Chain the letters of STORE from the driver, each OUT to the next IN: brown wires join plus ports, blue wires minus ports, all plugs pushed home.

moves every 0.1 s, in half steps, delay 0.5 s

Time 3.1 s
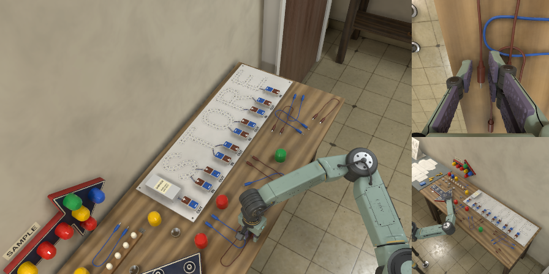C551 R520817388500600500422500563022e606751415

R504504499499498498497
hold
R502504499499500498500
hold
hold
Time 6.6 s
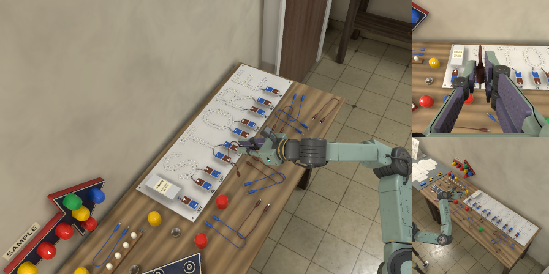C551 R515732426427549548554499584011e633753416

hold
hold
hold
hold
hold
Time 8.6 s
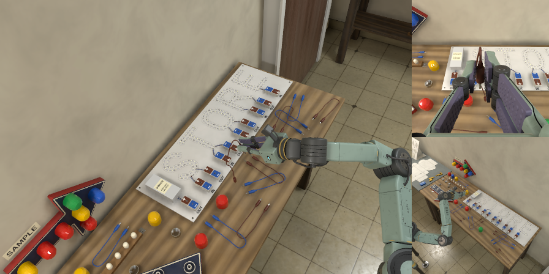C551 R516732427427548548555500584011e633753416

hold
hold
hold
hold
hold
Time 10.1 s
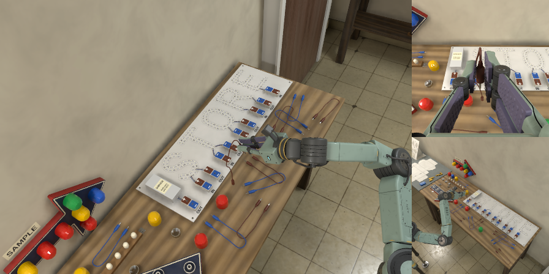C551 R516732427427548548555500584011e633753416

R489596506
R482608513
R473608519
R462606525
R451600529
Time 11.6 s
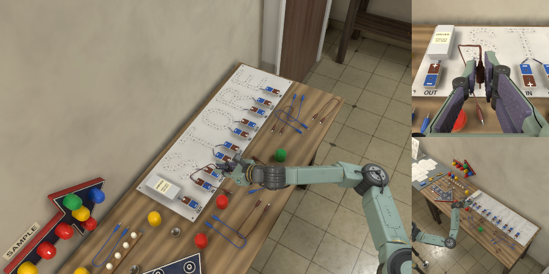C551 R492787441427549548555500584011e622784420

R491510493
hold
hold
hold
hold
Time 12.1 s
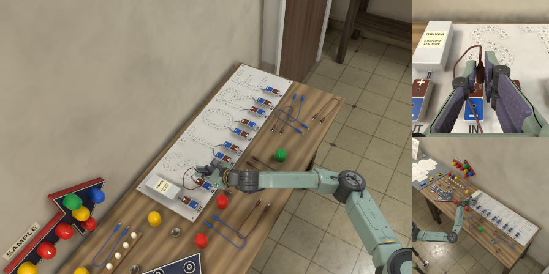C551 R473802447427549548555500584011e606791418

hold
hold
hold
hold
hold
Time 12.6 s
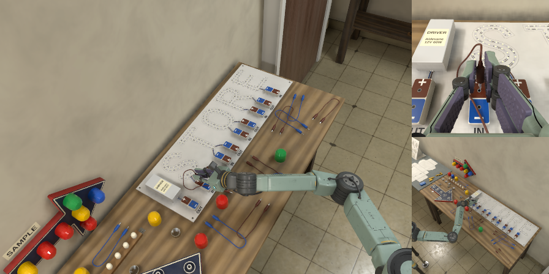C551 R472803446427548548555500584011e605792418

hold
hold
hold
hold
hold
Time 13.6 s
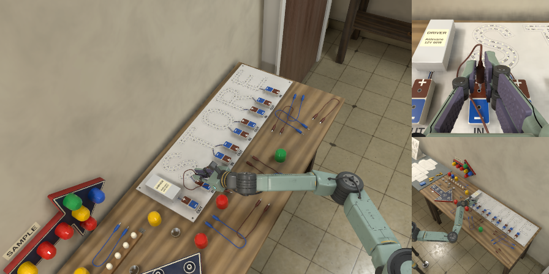C551 R472803447427548548555500584011e605792418

hold
hold
R500508500
R497514499
R497516499
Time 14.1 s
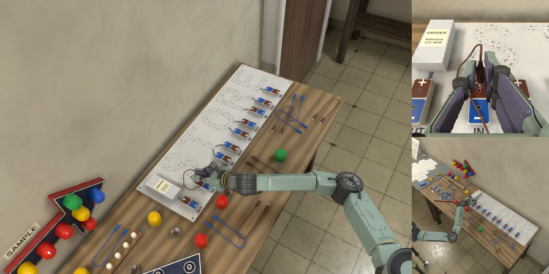C551 R472803447427548548555500584011e605792418

R500512500
R502506499
R502504499
Re503494501
R502504499
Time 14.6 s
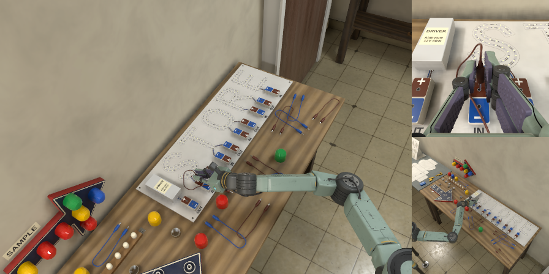C551 R472804446427548548555500584011e605793418

hold
hold
hold
hold
hold
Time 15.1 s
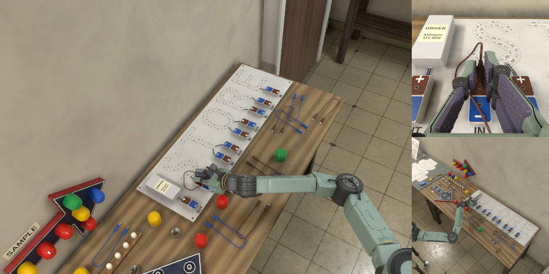C551 R472806446427548548555500584011e606793417

hold
hold
R504502499495500493500
R507500495490500485500
R509500495484500474500
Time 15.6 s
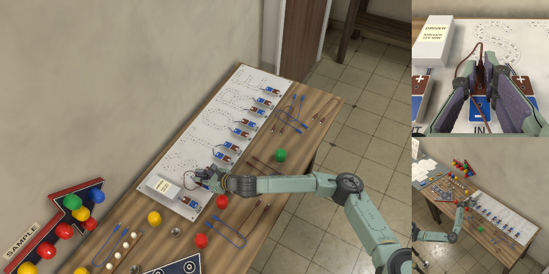C551 R472806446426548548555500584011e606793418

R505502496478500464500
R500504500470500454500
R498504501466500449500
R497504503468500448500
R495504504472500453500
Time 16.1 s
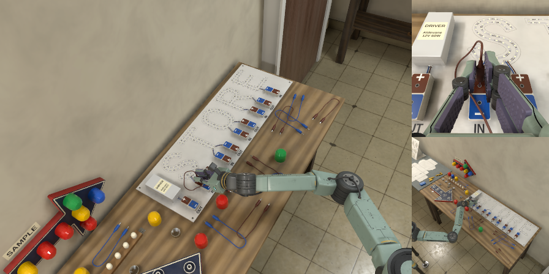C551 R473806446429553546555500584011e605790418

R495504504477500462500
R496502501483502472494
R500502500490502485494
R500502500498500494494
hold
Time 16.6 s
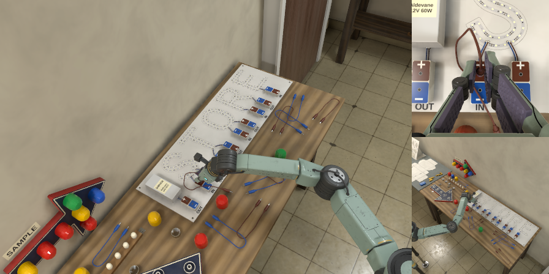C551 R473806446454584529554500584012e585773413

hold
hold
hold
hold
hold
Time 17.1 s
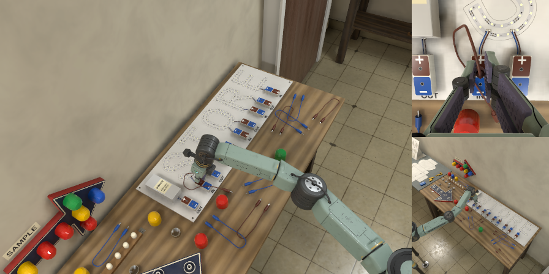C551 R472806446478597514555500584011e566766402

hold
R502502499507500506500
R505502496511500513500
R506504498509500512500
R502506499
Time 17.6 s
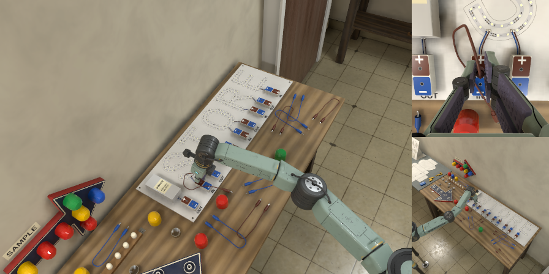C551 R472806446478597514554500584011e566766402

R500512500
R500520500
R500526500
R500532500
R500538500
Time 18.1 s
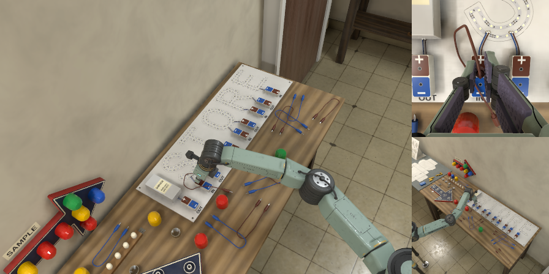C551 R473806445472594520554499584011e574768407

R500544500
hold
hold
R500530500497500497500
hold
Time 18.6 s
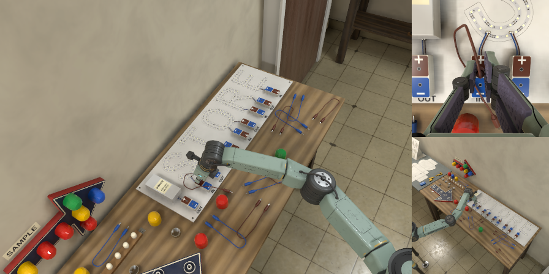C551 R473807445471594521555498584011e575769408

hold
R502512499
R502502499499500496510
R502500499499500496506
R500498500
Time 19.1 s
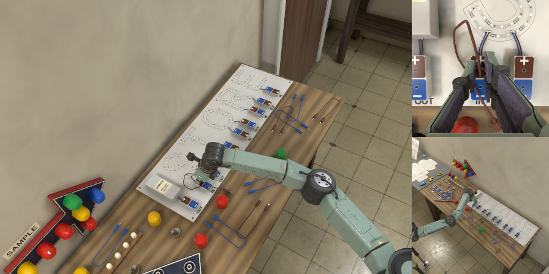C551 R472809446471593520555499584011e575770408

hold
R500498500
R502492499
R503484497498500501503
R507474495
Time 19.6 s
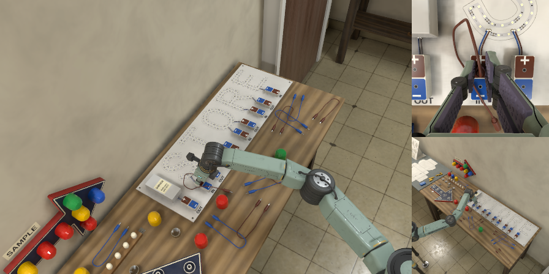C551 R473809445472594520554498584017e574770408

R509466495
R509462495497500499500
R507466495
R505476496
R504486499
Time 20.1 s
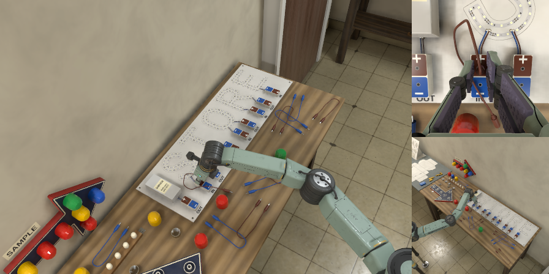C551 R473807445472594519554499584018e574769408

R502494499
R500498500
hold
hold
R498506501
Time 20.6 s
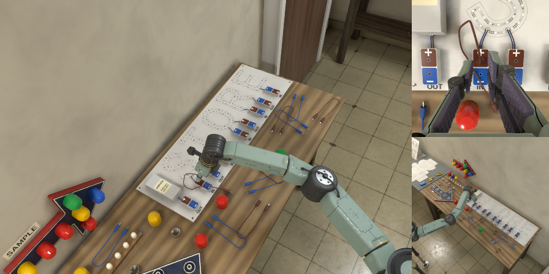C551 R475799444473595518554500584020e575764408

R497512503
R495522504
R493528505
R491530505
R493528505
R495520504
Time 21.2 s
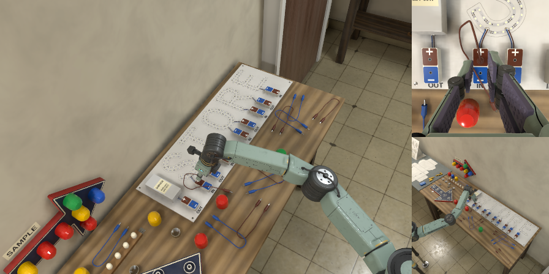C551 R475798444473595518554500584020e575764407

R496512501
hold
hold
hold
R501500502500502500480
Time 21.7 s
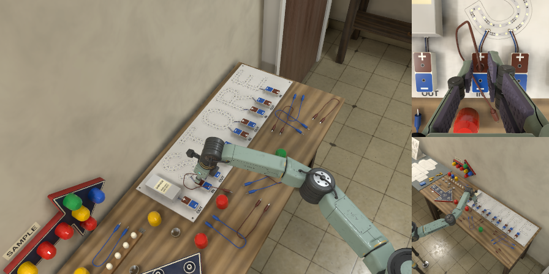C551 R473805445473595518555500584020e574767407

hold
R500500500500500500500
hold
hold
hold
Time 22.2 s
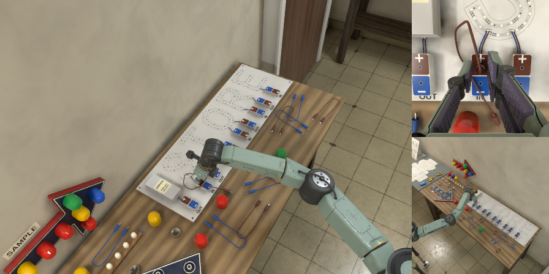C551 R473806445473595518555500584020e573768407

hold
hold
hold
hold
R502500499503500503500
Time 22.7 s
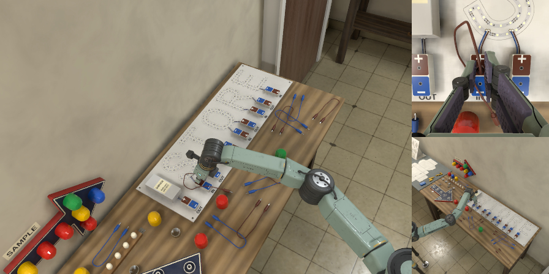C551 R473807446473595518555500584011e573768407

R503502497507500506500
R503504497507500506500
R502506499
R502506499
hold
R502512499
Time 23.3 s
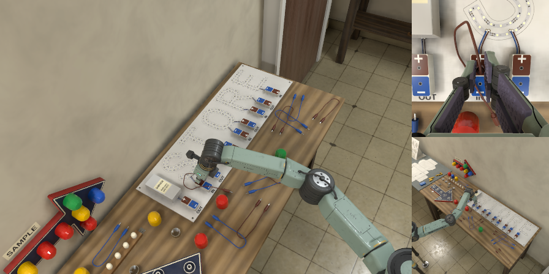C551 R473807445472594519555499584011e574768408

R502520499
R502526499
R502532499
R502534499
R502534499496500495500
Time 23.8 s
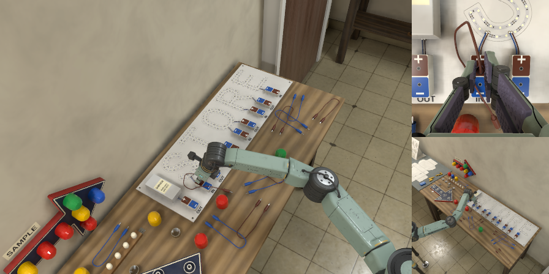C551 R473807445469593522555498584011e577769409

hold
hold
R502514499
R502500499
R502496499
hold
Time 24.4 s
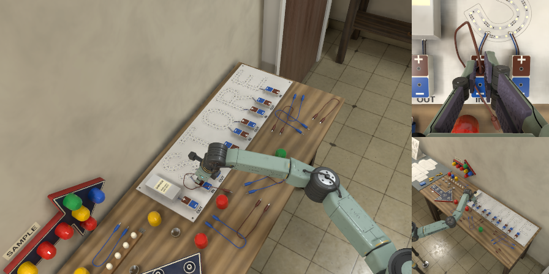C551 R473807445468592522555499584011e578769410

hold
R502494499500500500510
R502494499500500500506
hold
R502502499
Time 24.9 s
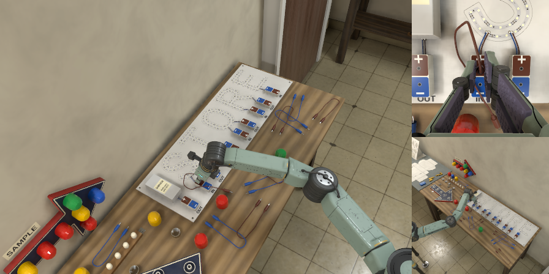C551 R473807445470593521555499584011e577769409

R503492497
R510472492
R517440489499500498505
R523408487499498498500e507460497
R527388486498492494500
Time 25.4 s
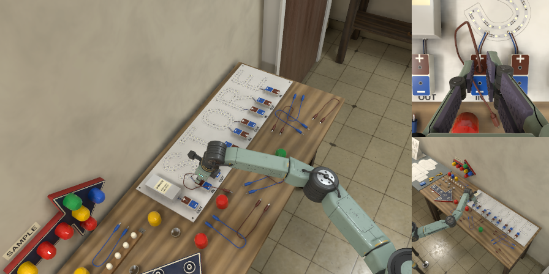C551 R473806445470593521555499584017e577768409

R527382488496484489500
R542408486495476487500
R568458483494472485500
R579520487492470484500
R560578490492468484500
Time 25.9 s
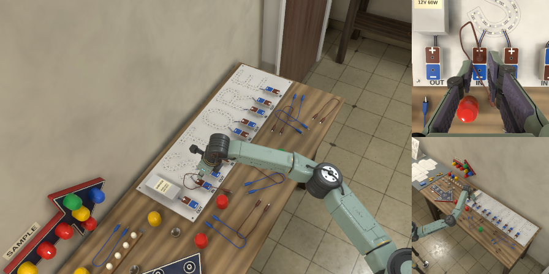C551 R477791443470593521554498584022e579763409

R536612493491472486500
R521618494491480488500
R512590498495488493500
R507562497
R504536500
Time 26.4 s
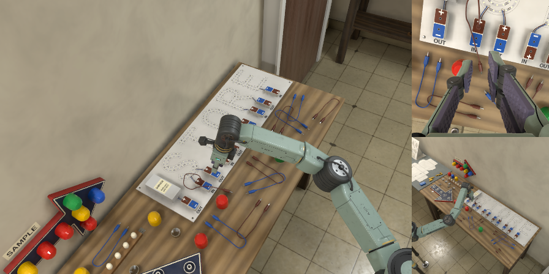C551 R492779439478597510532498595022e584754410

R502516499
R500502500
hold
hold
R500520500
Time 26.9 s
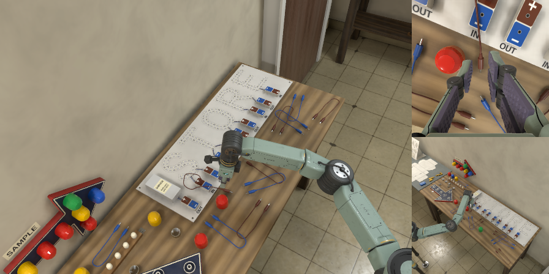C551 R497803438484599503519500598022e590767415

R500538500501500504500e511532507
R500550500500500504500
R498548501500500504500
R498538501
R498526501501500502500
R498514501
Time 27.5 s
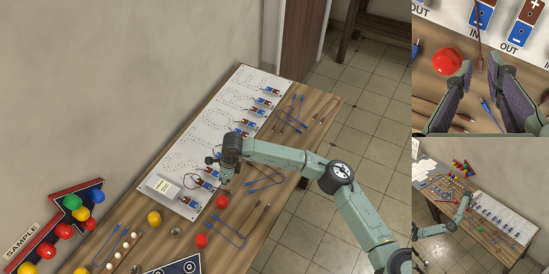C551 R497805438484599503519500598022e591768415

R500504500
hold
R500498500500500500488
hold
hold
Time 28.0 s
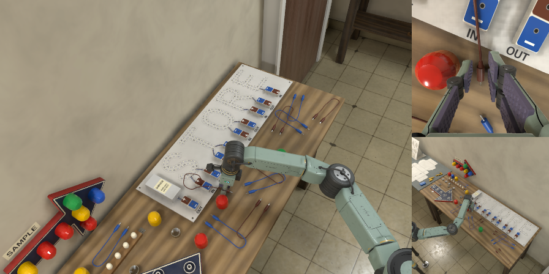C551 R496816438481598504519500598022e594776416

hold
hold
hold
hold
hold
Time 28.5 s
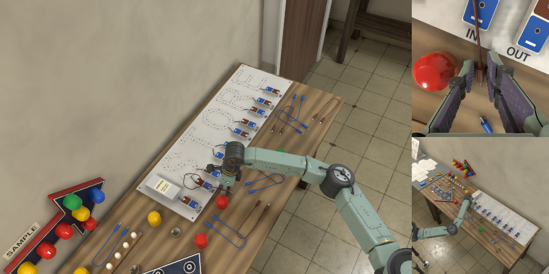C551 R496816438481598504519500598015e594776416

R500482500
R497458499501500502500
R492428497505504507500
R487408494509510514500
R475400490513516523500
R460402485516518530500
R443420479517520534500
R426440473519522538500e492496497
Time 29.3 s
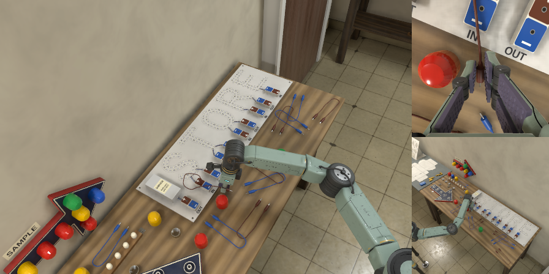C551 R496812438481598504519500598011e593774416

R412468465517522540500
R407496464516520541500
R412528471515518539500
R419552479512514538500
R436570488510510533500
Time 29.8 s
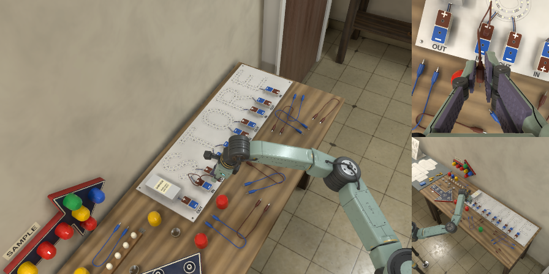C551 R488788435462590520533494594011e595764416

R456578495507508523500
R475564503503504514500
R489544504
R497524503
hold
